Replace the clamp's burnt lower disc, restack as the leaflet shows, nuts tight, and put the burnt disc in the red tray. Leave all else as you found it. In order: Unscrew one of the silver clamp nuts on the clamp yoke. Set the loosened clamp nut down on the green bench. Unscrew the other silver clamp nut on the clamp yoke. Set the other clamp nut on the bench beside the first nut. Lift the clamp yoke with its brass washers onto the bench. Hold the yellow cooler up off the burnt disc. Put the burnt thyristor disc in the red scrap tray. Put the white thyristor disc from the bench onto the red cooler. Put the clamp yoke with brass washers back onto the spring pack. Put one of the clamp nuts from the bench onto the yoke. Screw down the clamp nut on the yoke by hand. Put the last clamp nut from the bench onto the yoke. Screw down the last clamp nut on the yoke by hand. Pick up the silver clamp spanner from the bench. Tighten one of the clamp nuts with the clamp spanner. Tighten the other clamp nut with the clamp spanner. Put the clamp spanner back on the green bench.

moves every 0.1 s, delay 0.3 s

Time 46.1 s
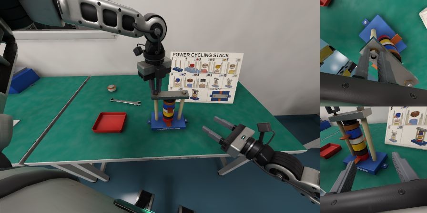C546 R547590315440518578579500561068e620562214 L493571339500600500581500558016e427498314 E517546

L500487500
L500488500
L500492500
hold
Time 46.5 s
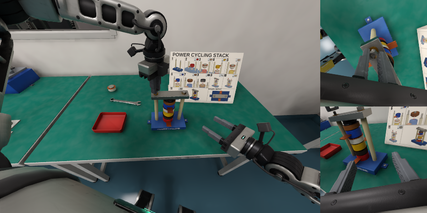C546 R547590315440518578579500561068e620562214 L493568339500600500560500580016e427496313 E517546

hold
hold
L500493493500508500500
L501485486500516500500
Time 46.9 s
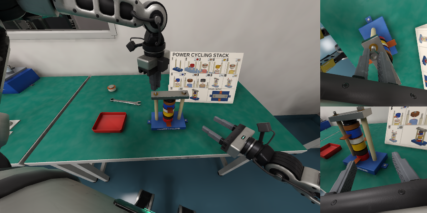C546 R547590315440518578579500561068e620562214 L493565339500600500560500580016e427495312 E517546

L501482476500523500500
L501486468500529500500
L501495461500535500500
L502505458500538501500e496499498
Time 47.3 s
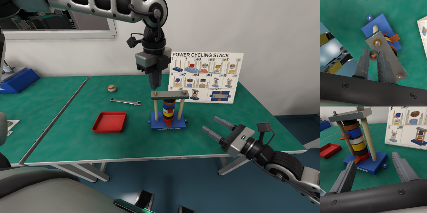C546 R547590315440518578579500561068e620562214 L493560333500600500576500566016e425494311 E517546

L502519464500538501500e500505503
L502531474499537500500e502512508
L501540483499541500500
L500544487499547500500
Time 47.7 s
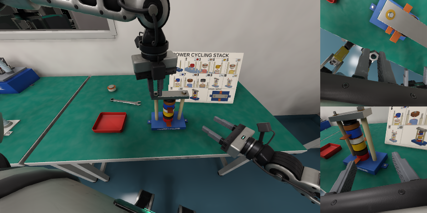C546 R547590315440518578579500561068e620562215 L494562317499600501599501517016e423494310 E517546

L500549490500550500500
L500554491500550500500e510528514
L501559492500550500500e513531514
L501561493500550499500e515532512
